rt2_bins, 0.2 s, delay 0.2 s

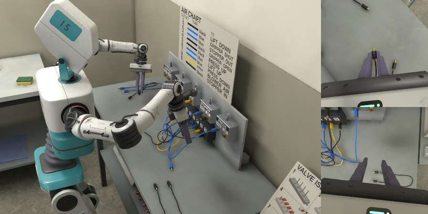R 480 -349 1079, 28 -4 -96, -14 -99 0, 45. L 517 348 937, -20 -33 -92, -85 52 0, 14. Base. Camera -124 -1472 2010, 34 78 -52, 92 -39 1

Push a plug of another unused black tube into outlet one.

0 128 128 128 128 128 128 164 134 110 131 127 127 182 254 128 128 128
